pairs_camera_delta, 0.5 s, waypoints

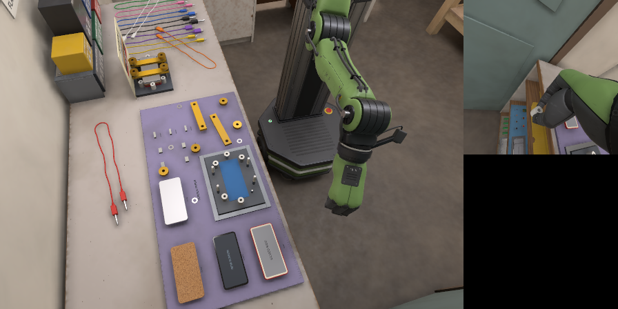R 247 116 655, -1 51 86, -22 84 -50, 3, tips 15 34 125, 16 60 126, 6 44 68, -10 41 61. Base. Camera 728, 1 -51 -86

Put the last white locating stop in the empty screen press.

position x=-148 y=-36 z=+42 rotation rx=-0.3 ry=+13.1 rz=+21.7 grip=-3 thumb thumb_x=+1 thumb_y=+7 thumb_z=-2 index index_x=+1 index_y=-5 index_z=-2 middle middle_x=+0 middle_y=+0 middle_z=+0 ring ring_x=+0 ring_y=+0 ring_z=+0 | base forward=+0 left=+0 turn_left=+0.0
